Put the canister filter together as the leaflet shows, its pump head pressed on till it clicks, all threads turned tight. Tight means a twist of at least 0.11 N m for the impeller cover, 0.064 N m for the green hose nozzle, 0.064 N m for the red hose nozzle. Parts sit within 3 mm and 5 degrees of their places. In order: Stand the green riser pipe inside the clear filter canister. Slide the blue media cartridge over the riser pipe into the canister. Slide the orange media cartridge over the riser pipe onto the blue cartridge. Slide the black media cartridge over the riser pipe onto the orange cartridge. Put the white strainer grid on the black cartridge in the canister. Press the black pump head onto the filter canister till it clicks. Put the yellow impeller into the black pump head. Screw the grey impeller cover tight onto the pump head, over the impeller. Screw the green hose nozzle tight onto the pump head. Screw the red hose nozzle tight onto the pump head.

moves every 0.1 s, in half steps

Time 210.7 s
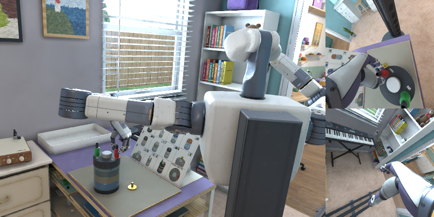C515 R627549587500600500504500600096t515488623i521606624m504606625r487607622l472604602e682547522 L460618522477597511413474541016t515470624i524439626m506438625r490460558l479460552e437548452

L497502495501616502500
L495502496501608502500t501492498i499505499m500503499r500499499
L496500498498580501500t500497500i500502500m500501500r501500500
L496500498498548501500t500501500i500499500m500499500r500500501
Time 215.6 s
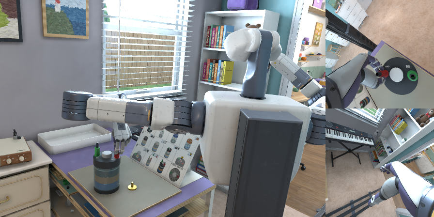C515 R627549587500600500504500600096t515488623i521606624m504606625r487607622l472604602e682547522 L459618522490597524459474588018t515471624i524437625m505438625r491459557l478459551e436552459

Lt500506500i500492500m500491500r500501502l500500501
Lt500507500r500502503l501502503
Lt500504500m501495500r500500506l501501505
L500500500500498500500m501499500r499500504
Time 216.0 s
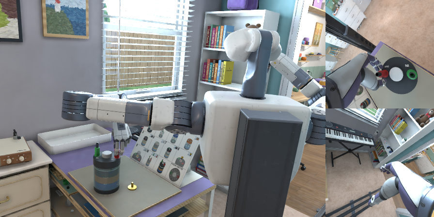C515 R627549587500600500504500600096t515488623i521606624m504606625r487607622l472604602e682547522 L459618522490597524461474588033t515477624i524430625m506429625r491461560l479461554e436552459

L503498501500476500500l500500502
L503494501500444500500r500500502l500500502
L503494501500414500500r500500502
L502498503500396500500r500500502l500500502e500490469
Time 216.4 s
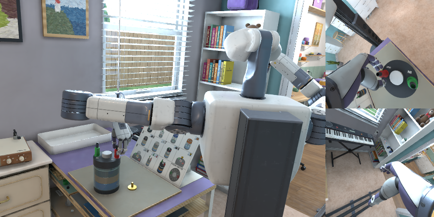C515 R627549587500600500504500600096t515488623i521606624m504606625r487607622l472604602e682547522 L460617522482597519434474570033t515477624i524429625m506429625r490460564l479461557e436550457

L502500503500388500500r500500502l500500502
L501498506500386500500r500500502
L500498504500386500500
L500500504502386499500
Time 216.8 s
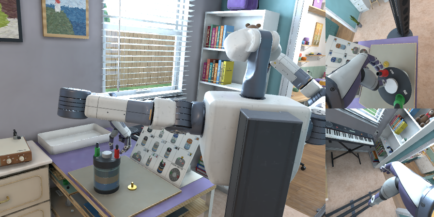C515 R627549587500600500504500600096t515488623i521606624m504606625r487607622l472604602e682547522 L459617522474596500404474503033t515477624i524429625m506429625r490460566l478461559e437547449

L499500503502384499500
L498500504502386499500
L498500504500386500500
L498500504500386500500e512470467
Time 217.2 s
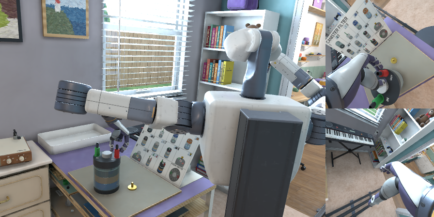C515 R627549587500600500504500600096t515488623i521606624m504606625r487607622l472604602e682547522 L459618522481596482430474433033t515477624i524429625m506429625r490460566l478461559e439540441

L498498504500390500500
L497498502502396499500
L496502500502414499500t500495500i500503500m500505500
L497506499500442500500
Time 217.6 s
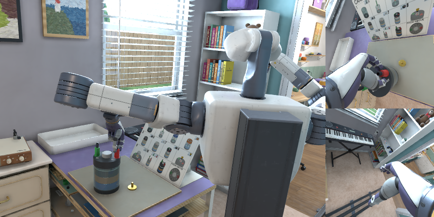C515 R627549587500600500504500600096t515488623i521606624m504606625r487607622l472604602e682547522 L459617522498597474491474404031t515476624i524430625m506430625r490460566l478461559e441534437

L498506501500472500500i500503500m500505500
Lt500496500i500503500m500505500
Lt500496500i500503500m500505500
Lt500496500i500503500m500505500
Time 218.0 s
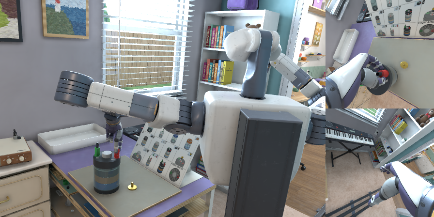C515 R627549587500600500504500600096t515488623i521606624m504606625r487607622l472604602e682547522 L459618523501597474503474403021t515471624i524434625m506437625r490460566l478461559e441534437

Lt500501500i500503501m500501500
L500500500500504500500i500503501
L502500499500530500500i500505500
L503502498500560500500t500495499i500502499m500503499
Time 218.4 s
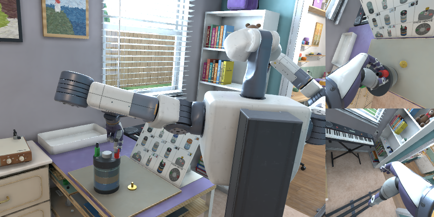C515 R627549587500600500504500600096t515488623i521606624m504606625r487607622l472604602e682547522 L459618523497597474490474404020t515472624i524437626m506437626r490460566l478461559e441534437

L505502497500584500500t501489498i499504498m500506498r500499498l501500499e494524509
L505502497500598500500t501484496i499506498m500508497r500500497l501500497
L505502497500606500500t501489497i499505498m500507497
L504502495498612501500i499506498r500500497
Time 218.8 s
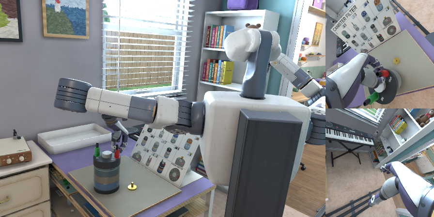C515 R627549587500600500504500600096t515488623i521606624m504606625r487607622l472604602e682547522 L460618523482597482432474431017t515470624i524438625m506438625r490460563l479461557e440539440

L503502493498616501500t500490497i499505498r500500497l501500498
L503502493500616500500t500488496l501500498
L500502493500614500500t500489497r500500497l500500498
L499500494500614500500i499504499l500500498
